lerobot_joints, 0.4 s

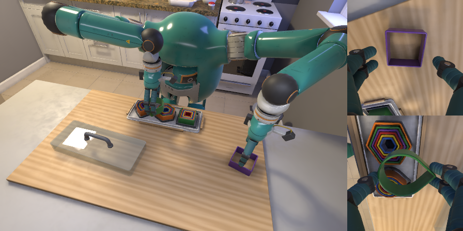R joints 134 56 -83 122 111 -82 90, 371 -48 958, 1 1 -100, 100 7 1, 75, tips 0 -48 145, 12 44 147, -12 44 147. L joints 136 85 -106 105 -69 81 23, 495 293 942, -1 -1 -100, 94 -34 -1, 86, tips 0 52 145, 12 -51 147, -12 -51 147. Torso joints 387. Base. Camera 906 135 1424, -72 -14 -68, -23 97 4
{"right_j1.pos": 133.6, "right_j2.pos": 55.8, "right_j3.pos": -82.5, "right_j4.pos": 122.4, "right_j5.pos": 111.0, "right_j6.pos": -82.0, "right_j7.pos": 89.9, "right_grip.pos": 59, "right_thumb_x.pos": 0.0, "right_thumb_y.pos": -47.8, "right_thumb_z.pos": 145.3, "right_index_x.pos": 11.5, "right_index_y.pos": 44.4, "right_index_z.pos": 146.6, "right_middle_x.pos": -11.5, "right_middle_y.pos": 43.8, "right_middle_z.pos": 146.8, "left_j1.pos": 136.1, "left_j2.pos": 84.9, "left_j3.pos": -105.6, "left_j4.pos": 105.1, "left_j5.pos": -69.5, "left_j6.pos": 81.2, "left_j7.pos": 23.1, "left_grip.pos": 68, "left_thumb_x.pos": 0.0, "left_thumb_y.pos": 51.9, "left_thumb_z.pos": 145.4, "left_index_x.pos": 11.5, "left_index_y.pos": -51.0, "left_index_z.pos": 147.0, "left_middle_x.pos": -11.5, "left_middle_y.pos": -50.9, "left_middle_z.pos": 146.9, "t1.pos": 386.7, "forward.pos": 0.0, "left.pos": 0.0, "turn_left.pos": 0.0}

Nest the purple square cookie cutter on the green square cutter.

{"right_j1.pos": 133.2, "right_j2.pos": 65.8, "right_j3.pos": -83.4, "right_j4.pos": 134.4, "right_j5.pos": 111.3, "right_j6.pos": -80.3, "right_j7.pos": 94.8, "right_grip.pos": 57, "right_thumb_x.pos": 0.0, "right_thumb_y.pos": -45.3, "right_thumb_z.pos": 145.3, "right_index_x.pos": 11.5, "right_index_y.pos": 43.4, "right_index_z.pos": 146.7, "right_middle_x.pos": -11.5, "right_middle_y.pos": 42.8, "right_middle_z.pos": 146.8, "left_j1.pos": 136.0, "left_j2.pos": 84.8, "left_j3.pos": -105.7, "left_j4.pos": 105.1, "left_j5.pos": -69.5, "left_j6.pos": 81.1, "left_j7.pos": 23.0, "left_grip.pos": 68, "left_thumb_x.pos": 0.0, "left_thumb_y.pos": 52.1, "left_thumb_z.pos": 145.4, "left_index_x.pos": 11.5, "left_index_y.pos": -51.4, "left_index_z.pos": 147.0, "left_middle_x.pos": -11.5, "left_middle_y.pos": -51.2, "left_middle_z.pos": 146.9, "t1.pos": 387.1, "forward.pos": 0.1, "left.pos": 0.1, "turn_left.pos": 0.0}
